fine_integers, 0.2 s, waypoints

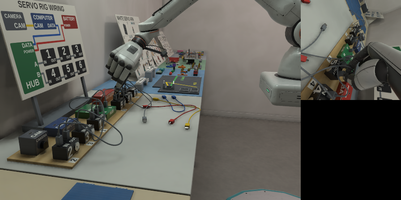R 785 152 92, 48 4 -87, -1 100 4, 0, tips 30 62 175, 30 82 175, 8 53 98, -14 52 85, -30 52 79. Base. Camera 407 1161 344, 22 -94 -28, -97 -23 1
78469,15206,9243,-40,26350,557,0,2984,6189,17467,3039,8180,17461,792,5254,9773,-1392,5222,8510,-2997,5220,7943,0,0,0

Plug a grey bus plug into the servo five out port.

78487,15179,8312,-43,26372,542,0,3089,6357,17364,2943,6877,16985,793,5256,9771,-1399,5148,8575,-2911,5227,7943,17,-7,-1
